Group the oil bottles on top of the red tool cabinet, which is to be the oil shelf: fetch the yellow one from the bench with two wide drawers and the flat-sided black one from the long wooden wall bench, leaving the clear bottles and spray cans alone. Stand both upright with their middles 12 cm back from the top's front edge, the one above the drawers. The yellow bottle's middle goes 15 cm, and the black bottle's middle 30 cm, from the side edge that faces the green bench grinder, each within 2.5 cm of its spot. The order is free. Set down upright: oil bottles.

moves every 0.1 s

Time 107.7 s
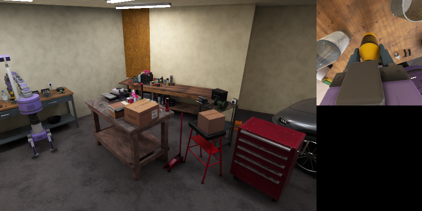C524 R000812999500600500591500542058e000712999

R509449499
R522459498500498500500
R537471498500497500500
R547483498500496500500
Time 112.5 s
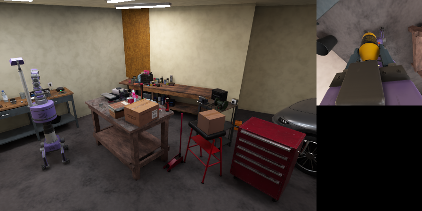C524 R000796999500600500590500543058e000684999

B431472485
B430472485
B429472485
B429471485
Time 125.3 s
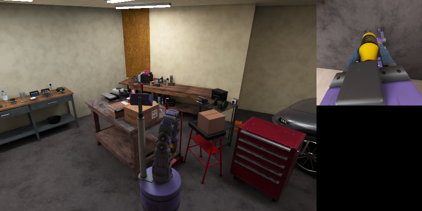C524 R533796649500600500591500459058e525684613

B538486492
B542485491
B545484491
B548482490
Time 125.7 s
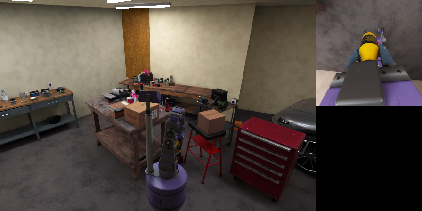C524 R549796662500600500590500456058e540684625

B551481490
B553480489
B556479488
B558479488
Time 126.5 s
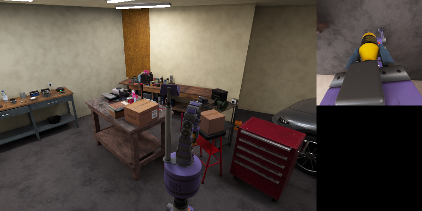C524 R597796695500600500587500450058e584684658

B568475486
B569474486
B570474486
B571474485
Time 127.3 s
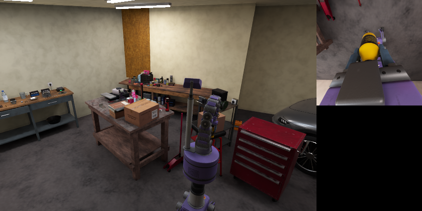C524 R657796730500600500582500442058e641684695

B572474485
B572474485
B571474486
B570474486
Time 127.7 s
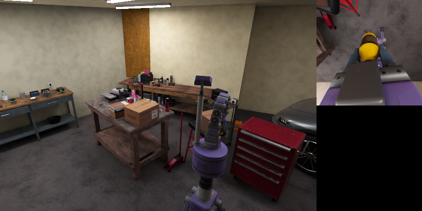C524 R688796746500600500579500439058e671684712

B569474486
B568474486
B566475486
B565476486
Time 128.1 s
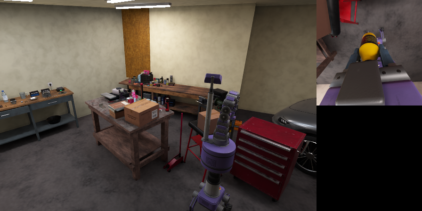C524 R719796759500600500577500436058e700684726

B564477487
B562478488
B559478488
B557479488
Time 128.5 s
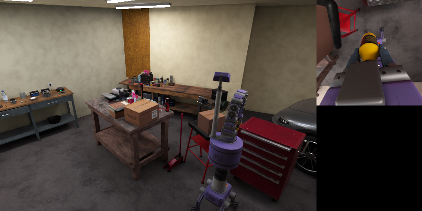C524 R747796771500600500574500433058e727684738

B554480489
B551481489
B549482490
B546483490
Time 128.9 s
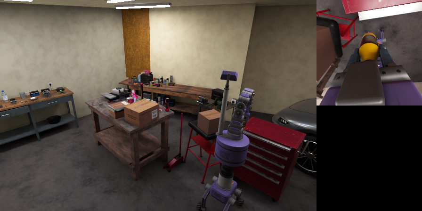C524 R768796778500600500572500431058e750684748

B543484491
B540486492
B537487493
B533488493
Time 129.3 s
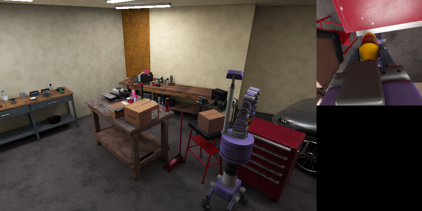C524 R789796786500600500570500429058e768684755

B529489494
B526490495
B523492495
B519493496
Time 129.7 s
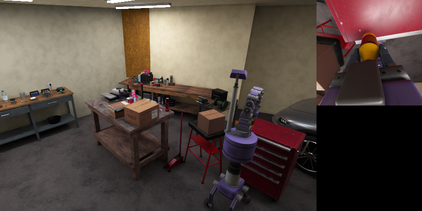C524 R801796789500600500569500428058e780684759

B515495497
B511496498
B507498498
hold
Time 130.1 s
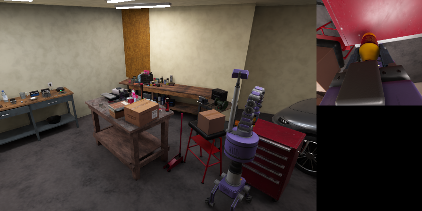C524 R805796790500600500569500427058e786684761

hold
hold
hold
hold
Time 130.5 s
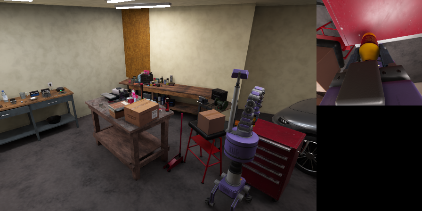C524 R805796790500600500569500427058e786684761

hold
R509502507
R518508516
R526516523
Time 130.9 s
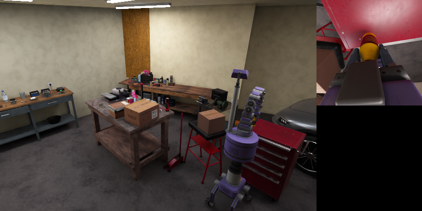C524 R808798794499600499569500427058e789686764

R529520525
R524524520
R517524514
R508519507
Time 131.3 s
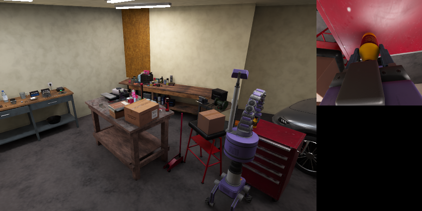C524 R819810803500600500569500427058e799697774

R502513502
R499507498
hold
hold
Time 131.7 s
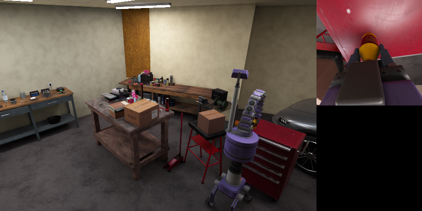C524 R819812804500600500569500427058e800699775

hold
R500501498500500500520
hold
hold
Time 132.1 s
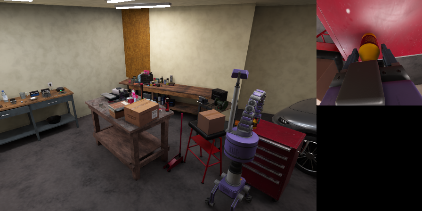C524 R819813804500600500569500427074e800700775

hold
hold
hold
R500491499500498500505
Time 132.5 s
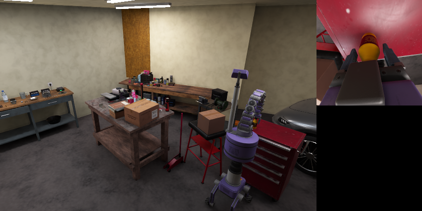C524 R819813803500600500569500428078e800700775

R500477499500494500500
R499462498500490500511
R498451496500486500500
R496452491500484500504
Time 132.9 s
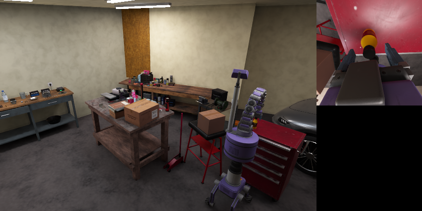C524 R819796803500600500580500440094e796690770

R494463485500482500500
R493476482500481500500
R493486483500481500500
R492494483500480500500
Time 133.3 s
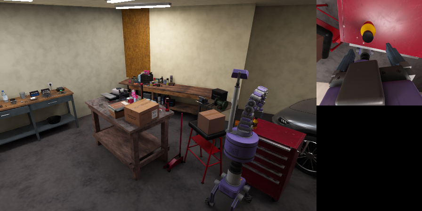C524 R815787796500600500593500464094e793682760

R492496482500480500500
R492496479500481500500
R491496477500481500500
R489498476499480500500
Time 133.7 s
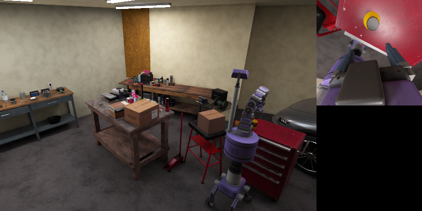C524 R812787789501600501599500489094e792680751

R489497477500481500500
R490496477500481500500
R490497476500480501500
R490498477500481501500
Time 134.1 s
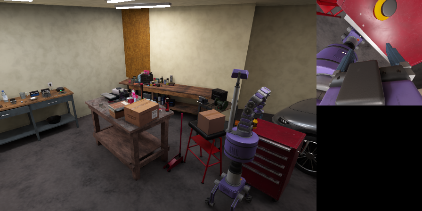C524 R807786778500600501598500522094e791679741

R491497478500481500500
R490497479499483500500
R491498482499485500500
R495498488500490500500
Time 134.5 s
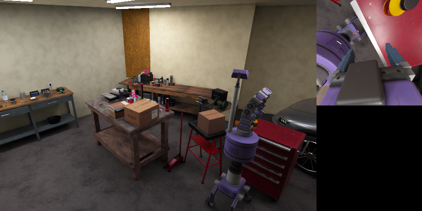C524 R804785770500600500589500545094e789679732

R498498494500496500500
hold
hold
R499498500
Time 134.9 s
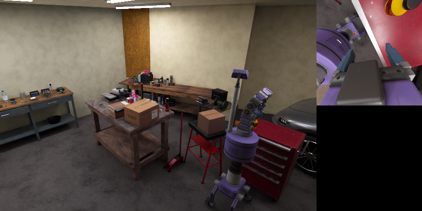C524 R803785769500600500589500546094e789679731

hold
B499500500
B496501500
B491501500
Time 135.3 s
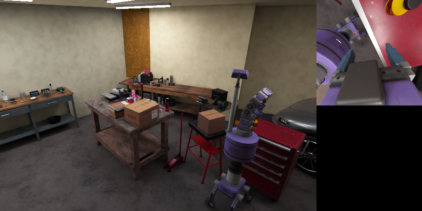C524 R803785769500600500589500546094e788679730

B485502500
B479503500
B475504500
B470504500
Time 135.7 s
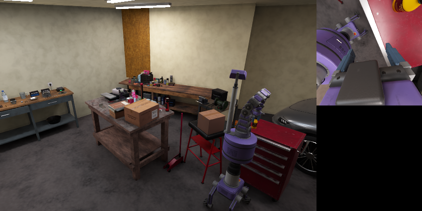C524 R796785764500600500589500546094e781679725

B465505500
B461505500
B457506500
B452507500
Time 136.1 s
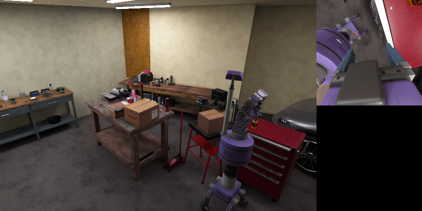C524 R781785753500600500589500546094e768679716

B448507500
B445507500
B442508500
B439509500
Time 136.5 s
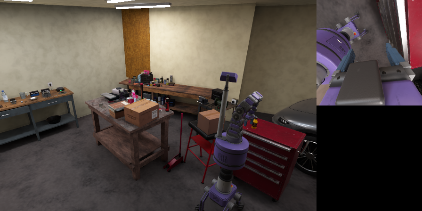C524 R764785741500600500589500546094e749679702

B435509500
B432509500
B431509500
B430510500
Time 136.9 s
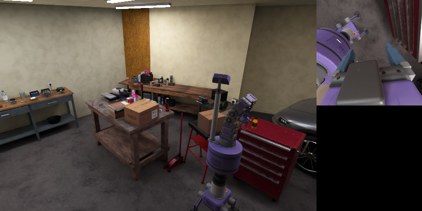C524 R737785722500600500589500546094e725679686

B427510500
B426511500
B426511500
B425510500
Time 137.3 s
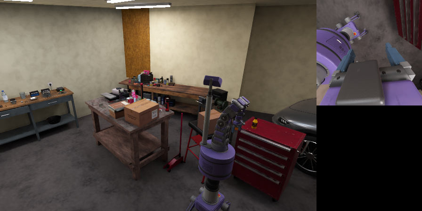C524 R710785704500600500589500546094e699679667

B424510500
B425510500
B426510500
B427510500
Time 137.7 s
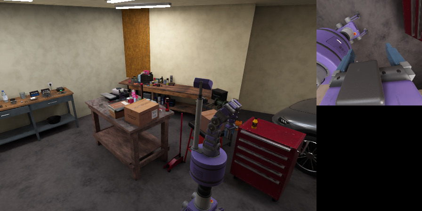C524 R684785685500600500589500546094e673679648

B428510500
B430510501
B431510501
B434509500
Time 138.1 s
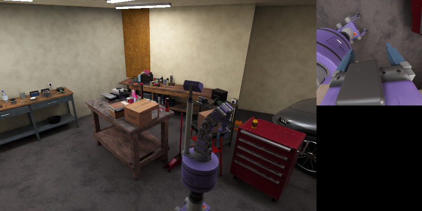C524 R662785670500600500589500546094e648679631

B437509500
B439508500
B442508500
B446508500
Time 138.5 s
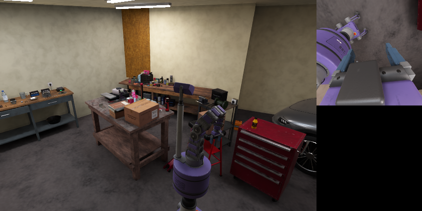C524 R638785652500600500589500546094e626679615

B450507500
B454506500
B459506500
B463505500
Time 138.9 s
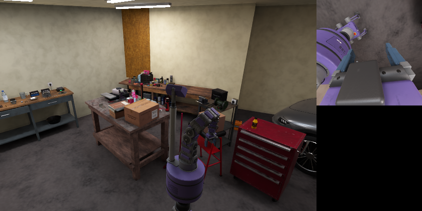C524 R622785641500600500589500546094e609679604

B467504500
B472504500
B477504500
B482503500
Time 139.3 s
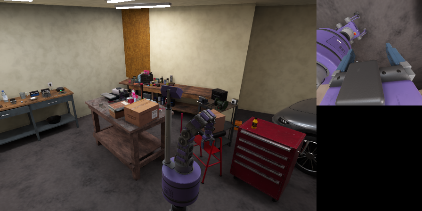C524 R613785635500600500589500546094e599679596

B487502500
B492501500
hold
B499502500
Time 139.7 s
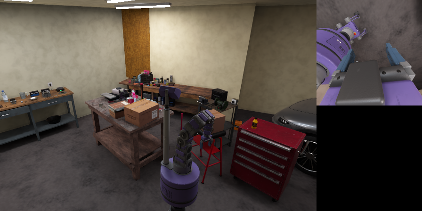C524 R610785633500600500589500546094e596679594

B499505500
B498508500
B497512501
B495515501
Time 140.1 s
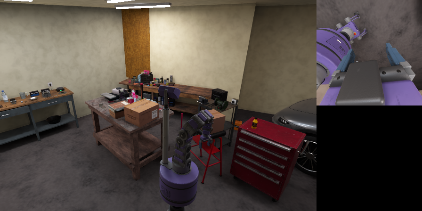C524 R608785634500600500589500546094e593679596

B494519501
B493522501
B492525502
B490527502
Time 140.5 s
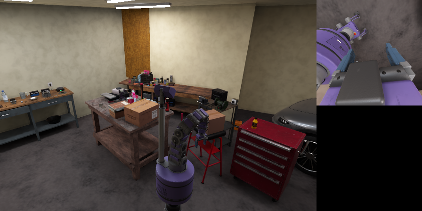C524 R597785640500600500588500547094e584679601

B489530502
B489534502
B488537502
B487540502
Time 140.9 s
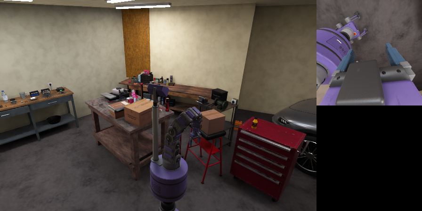C524 R586785647500600500588500547094e571679608

B486543503
B485545503
B484548503
B484550503
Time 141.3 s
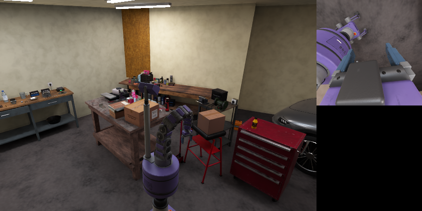C524 R567785657500600500588500548094e552679618

B483553503
B482555503
B481557503
B480559504
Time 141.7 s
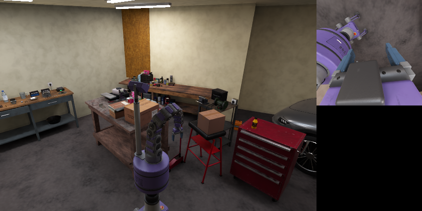C524 R544785669500600500587500549094e530679630

B479562504
B479563504
B479565504
B478566504
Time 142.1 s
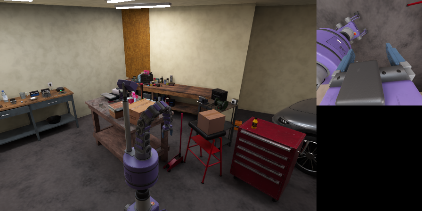C524 R515785684500600500587500550094e505679643

B478568504
B477569504
B477570504
B477571504
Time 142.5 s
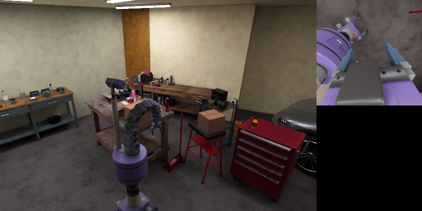C524 R485785699500600500586500551094e476679658

B476572504
B476573504
B476573505
B476573505
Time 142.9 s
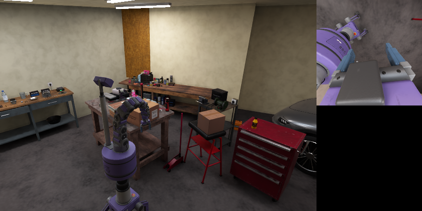C524 R455785714500600500585500552094e446679672

B475573504
B475574504
B476574505
B476574505
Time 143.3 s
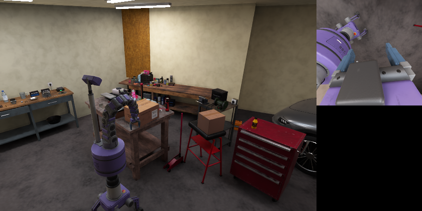C524 R427785726500600500585500553094e416679687

B476573504
B476572504
B476571504
B476571504
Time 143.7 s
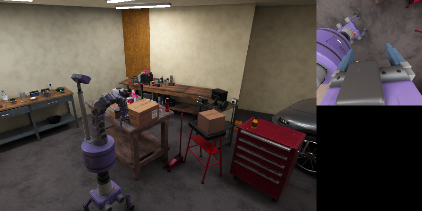C524 R392785742500600500584500554094e385679701

B477570504
B477569504
B478568504
R499499499 B478566504
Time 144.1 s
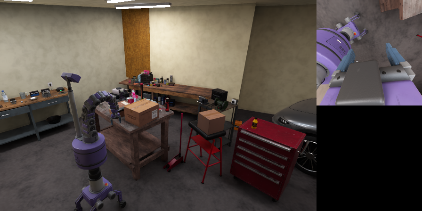C524 R363785755500600500583500555094e356679714

B479564504
B479563504
B480561504
B480559504
